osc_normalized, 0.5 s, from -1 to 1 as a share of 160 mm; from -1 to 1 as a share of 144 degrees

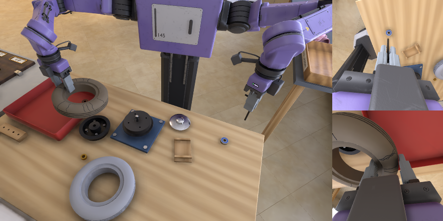R 427 -380 157, -1 -1 -100, -20 -98 2, 49. L 441 300 226, 0 0 -100, 82 -57 0, 8. Base. Camera 898 123 637, -67 -13 -73, -22 98 2

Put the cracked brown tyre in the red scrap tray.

[-0.049, -0.723, -0.033, 0.000, 0.000, 0.000, 0.20, 0.000, 0.000, 0.000, 0.000, 0.000, 0.000, 1.00, 0.000, 0.000, 0.000]
